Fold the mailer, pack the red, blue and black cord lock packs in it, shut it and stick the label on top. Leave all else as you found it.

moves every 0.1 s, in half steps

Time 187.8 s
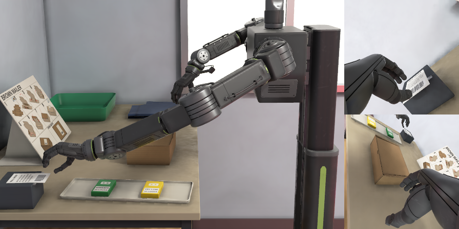C515 R512617756496600497426495433062t512502605i518577605m504577605r489578602l477577591e594549801 L409630599433574500574567500022t512478605i517444606m503443605r490443602l477441592e520580577

hold
L494506500
L488514502
L482520502
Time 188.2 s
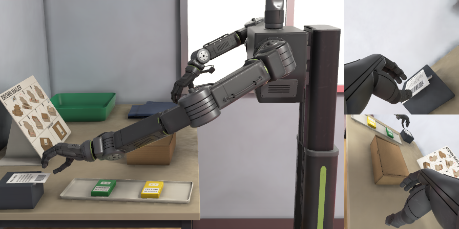C515 R512617756496600497426495433062t512502605i518577605m504577605r489578602l477577591e594549801 L408631599433574500574567500022t512478605i517444606m503443605r490443602l477441592e519581578

L482524500
L482524500
L484524500
L480520500
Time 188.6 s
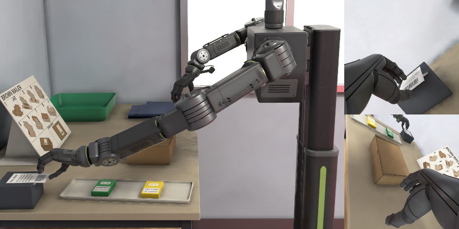C515 R512617756496600497426495433062t512502605i518577605m504577605r489578602l477577591e594549801 L405635599433574500574567500022t512478605i517444606m503443605r490443602l477441592e517585585

L478514500
L486508500500500500500
hold
hold
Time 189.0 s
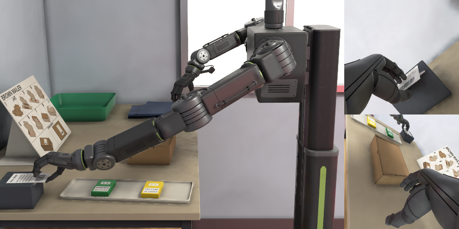C515 R512617756496600497426495433062t512502605i518577605m504577605r489578602l477577591e594549801 L401637599433574500574567500022t512478605i517444606m503443605r490443602l477441592e515588591

L502498498t500496500i500504500m500502501r500503500l500503500
Lt500494500i500506500m500504501r500506500l500505500
Lt500494500m500505500l500505500
Lt500494500i500506500m500506500r500506500l500505500
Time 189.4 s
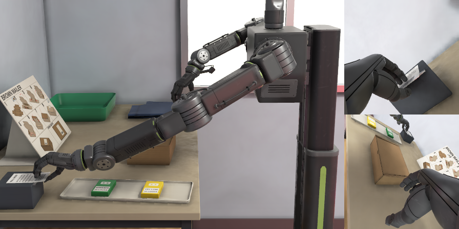C515 R512617756496600497426495433062t512502605i518577605m504577605r489578602l477577591e594549801 L401637599433574500574567500013t513473605i517449606m503447606r490447603l477445592e514588592

Lt500494500i500506500m500506500r500506500l500505500
Lt500494500i500506500m500506500r500506500l500505500
Lt500493499i500501499r500506500l500505500
Lt501494498i500505498m500503498r500506499l500507500
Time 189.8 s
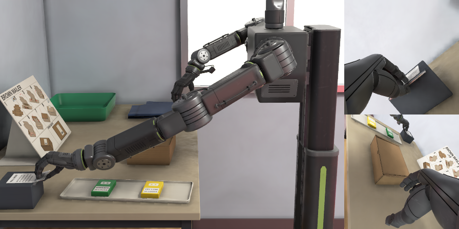C515 R512617756496600497426495433062t512502605i518577605m504577605r489578602l477577591e594549801 L401637599433574500574567500006t512469605i517451607m503451607r490454603l477451592e514588592

Lt501491496i500508497m500504497r500503499
Lt501493497r500504498
Lt501493498i500508498m500504499l500503500
Lm500504499
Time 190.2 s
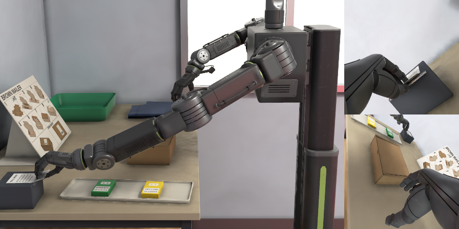C515 R512617756496600497426495433062t512502605i518577605m504577605r489578602l477577591e594549801 L401637599433574500574567500001t512466604i518453606m503452605r489454603l477457592e514587592

Lt501493498i499508497
Lt501492498i499509497m501504498
Lt501491497i499509496m501505498r501504498
L502492500500500504500t501490496i499510496
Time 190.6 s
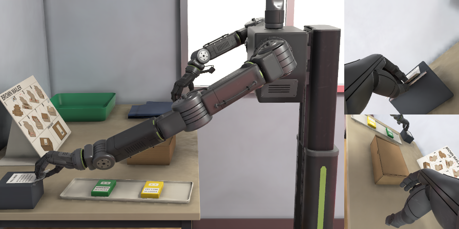C515 R512617756496600497426495433062t512502605i518577605m504577605r489578602l477577591e594549801 L401636599433574500574567500000t512465604i518453606m504452606r489455603l477458592e514587592

L496474500500500514500t501490496i499511496r501505498
L494454500500500524500t502489496i499511496m500505498r501504498
L496438500502500528500l501500500
L502432500502500530500
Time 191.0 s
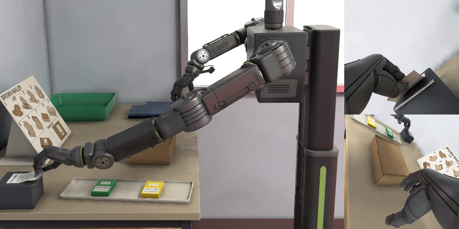C515 R512617756496600497426495433062t512502605i518577605m504577605r489578602l477577591e594549801 L399630599425566500566575500000t513464603i518456605m504455605r490458601l477458592e515587590

L506432500500500530500r500499501
L512436498500500526500
L522440498500500518500
L532444498e523478442
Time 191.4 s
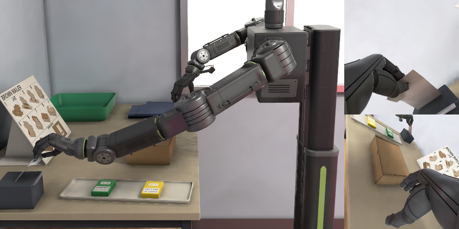C515 R512617756496600497426495433062t512502605i518577605m504577605r489578602l477577591e594549801 L401619599416555499555584500000t513464603i518456605m504455605r490457602l478458592e517586585

L538444498
L556452503
L582468511500502498500
L608480517500502496500e561478421
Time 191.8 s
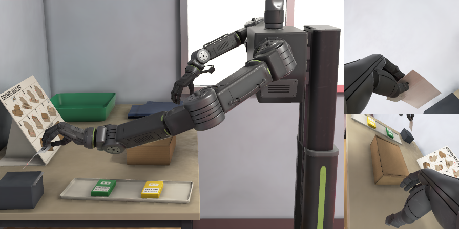C515 R512617756496600496426495433062t512502605i518577605m504577605r489578602l477577591e594549801 L409611600415553499553585500000t513464603i518456605m504455605r490457602l478458592e524581573

L622488520500502494500e565476425
L604492517e551480445
L564498511
hold
